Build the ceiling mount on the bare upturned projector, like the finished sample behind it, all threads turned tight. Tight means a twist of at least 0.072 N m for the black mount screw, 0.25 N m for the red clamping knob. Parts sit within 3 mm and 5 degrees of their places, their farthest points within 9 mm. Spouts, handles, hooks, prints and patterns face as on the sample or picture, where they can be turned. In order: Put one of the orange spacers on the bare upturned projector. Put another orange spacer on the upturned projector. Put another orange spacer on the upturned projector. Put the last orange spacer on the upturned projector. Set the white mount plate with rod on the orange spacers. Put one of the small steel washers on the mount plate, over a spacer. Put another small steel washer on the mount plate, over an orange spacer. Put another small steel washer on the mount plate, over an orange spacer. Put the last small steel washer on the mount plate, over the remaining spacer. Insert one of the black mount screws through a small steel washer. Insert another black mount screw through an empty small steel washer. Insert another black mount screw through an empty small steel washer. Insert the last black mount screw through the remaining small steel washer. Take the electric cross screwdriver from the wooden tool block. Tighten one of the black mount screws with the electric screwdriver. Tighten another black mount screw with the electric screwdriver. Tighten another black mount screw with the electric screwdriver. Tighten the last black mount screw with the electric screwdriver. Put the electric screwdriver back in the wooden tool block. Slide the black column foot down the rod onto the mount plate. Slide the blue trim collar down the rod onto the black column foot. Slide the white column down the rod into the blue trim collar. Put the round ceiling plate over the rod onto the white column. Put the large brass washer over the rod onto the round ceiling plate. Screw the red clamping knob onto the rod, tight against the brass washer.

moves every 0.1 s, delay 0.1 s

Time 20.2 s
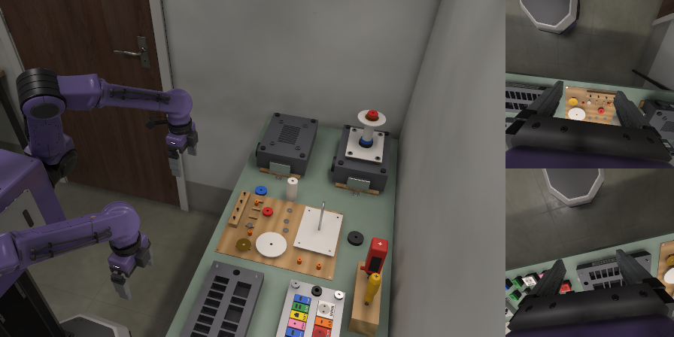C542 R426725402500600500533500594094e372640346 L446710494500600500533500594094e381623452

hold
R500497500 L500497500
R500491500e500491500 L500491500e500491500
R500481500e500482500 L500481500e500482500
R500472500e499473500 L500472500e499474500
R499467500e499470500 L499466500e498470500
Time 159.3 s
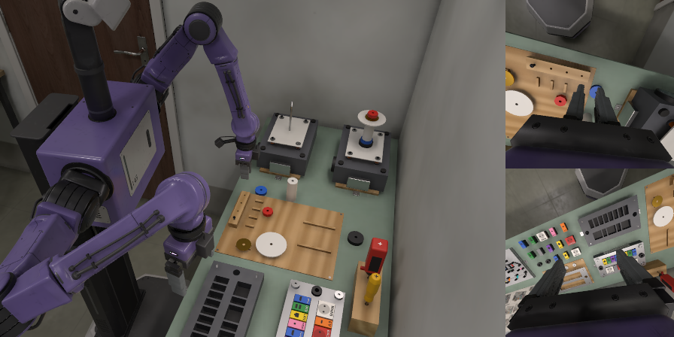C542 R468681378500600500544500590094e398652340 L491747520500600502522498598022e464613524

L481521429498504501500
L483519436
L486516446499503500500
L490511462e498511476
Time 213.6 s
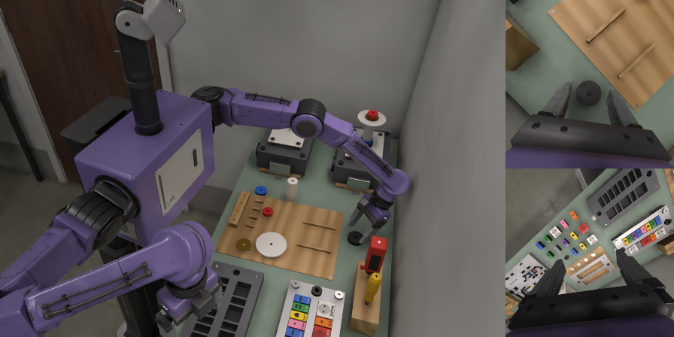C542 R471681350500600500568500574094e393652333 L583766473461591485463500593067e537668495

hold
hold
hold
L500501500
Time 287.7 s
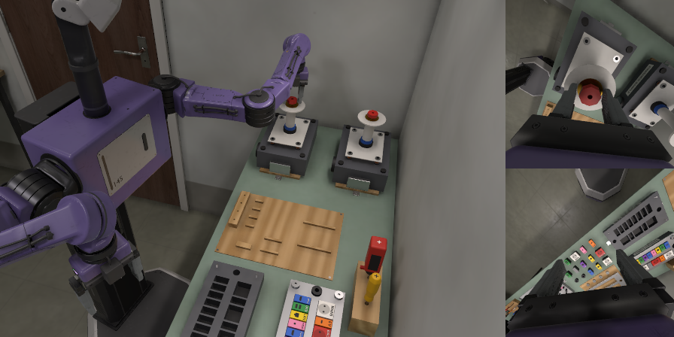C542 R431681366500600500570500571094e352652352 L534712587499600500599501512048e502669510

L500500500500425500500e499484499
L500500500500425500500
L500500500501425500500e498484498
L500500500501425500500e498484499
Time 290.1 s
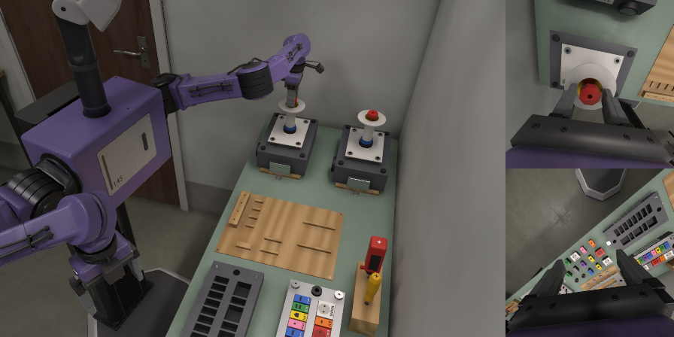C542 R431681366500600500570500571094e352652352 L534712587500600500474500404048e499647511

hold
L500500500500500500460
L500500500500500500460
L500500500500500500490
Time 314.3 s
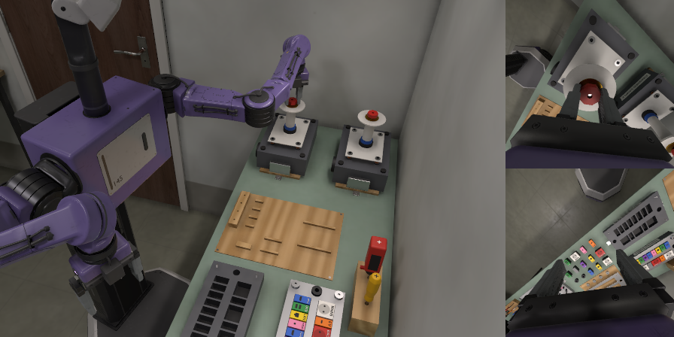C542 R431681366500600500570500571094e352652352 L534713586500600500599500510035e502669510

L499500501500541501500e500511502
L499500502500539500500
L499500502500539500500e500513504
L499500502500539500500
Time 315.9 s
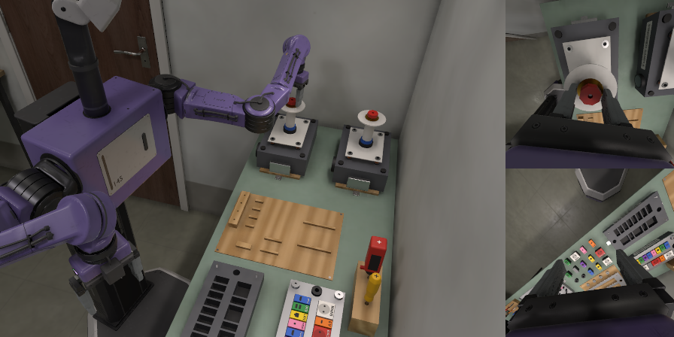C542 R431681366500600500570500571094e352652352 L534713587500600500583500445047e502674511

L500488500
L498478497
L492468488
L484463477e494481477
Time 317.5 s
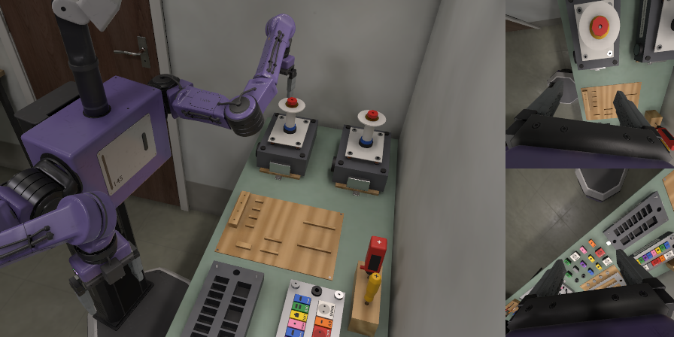C542 R431681366500600500570500571094e352652352 L517686562500600499584500445094e492660488

hold
hold
hold
hold
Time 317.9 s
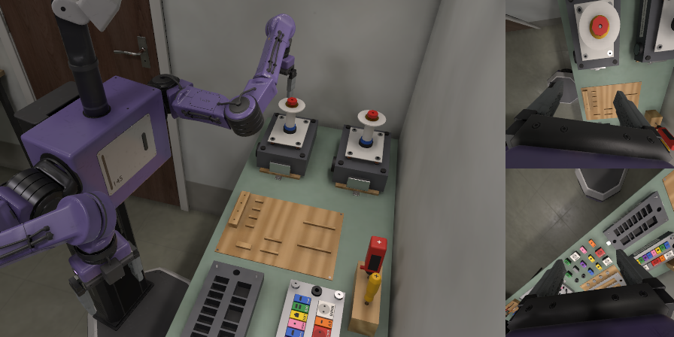C542 R431681366500600500570500571094e352652352 L517686562500600499584500445094e492660488

hold
hold
hold
hold
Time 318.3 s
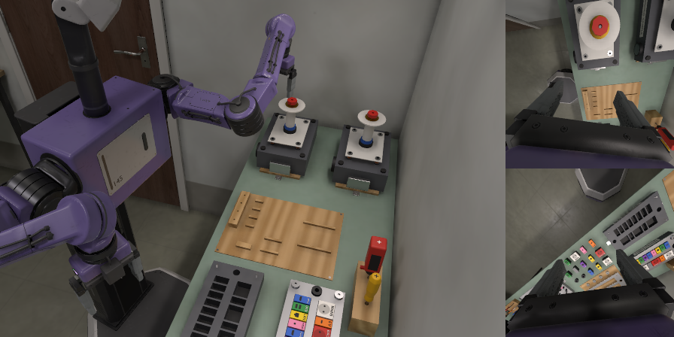C542 R431681366500600500570500571094e352652352 L517686562500600499584500445094e492660488

done
